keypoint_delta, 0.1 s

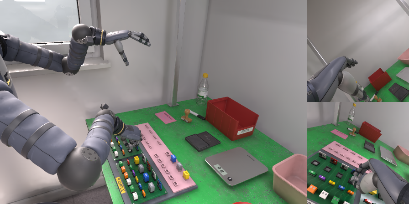R -81 607 757, -5 98 19, 91 -3 41, 11, tips 14 33 124, 24 59 125, 6 60 125, -10 42 56, -22 42 51. L -59 230 867, 66 74 13, -73 67 -15, 96, tips 15 12 123, 21 -106 124, 4 -106 125, -13 -107 122, -28 -104 102. Base. Camera 1421, 1 46 89, 100 -3 0

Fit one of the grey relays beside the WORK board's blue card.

R501501502507500503487501494t502521493i498489497m500490496r500500500l501499500 L500500500
